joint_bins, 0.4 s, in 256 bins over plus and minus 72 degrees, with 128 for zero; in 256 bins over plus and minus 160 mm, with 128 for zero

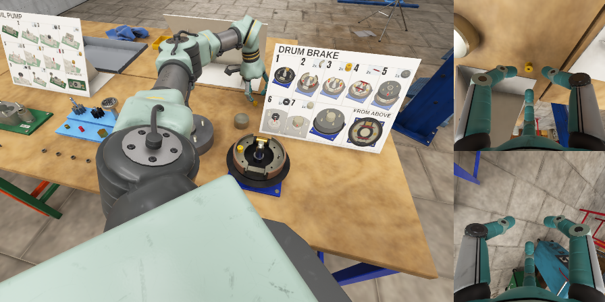R joints 102 42 -106 91 -125 80 -100, 639 -266 164, 42 -4 -91, 58 -76 30, 56, tips 0 -36 146, 31 18 147, -31 18 147. L joints 69 67 -69 54 -118 94 48, 505 621 59, 17 -9 -98, -2 100 -9, 47, tips 0 32 146, 27 -16 146, -27 -16 147. Torso joints 398. Base. Head 61 52. Camera 64 67 566, 30 54 -78, 87 -49 0

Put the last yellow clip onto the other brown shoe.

128 128 128 128 128 128 128 99 128 128 128 128 128 128 128 128 128 127 127 128 127 128 127 128 75 128 125 128 125 130 128 131 131 128 128 128 128 128 128 128
